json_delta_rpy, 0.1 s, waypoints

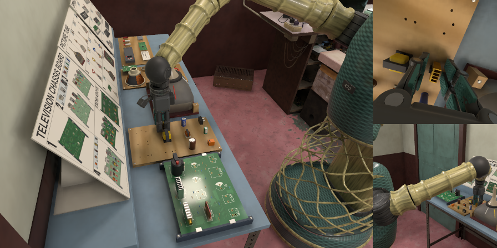R 876 -70 26, -1 0 -100, 11 -99 0, 34. Camera 913 668 658, -13 -75 -65, -99 16 2

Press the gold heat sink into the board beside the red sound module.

{"arm": {"position": {"x": -0.1, "y": 0.0, "z": 0.3}, "rotation": {"roll": 0.0, "pitch": -0.1, "yaw": 0.0}, "grip": 0.00}}
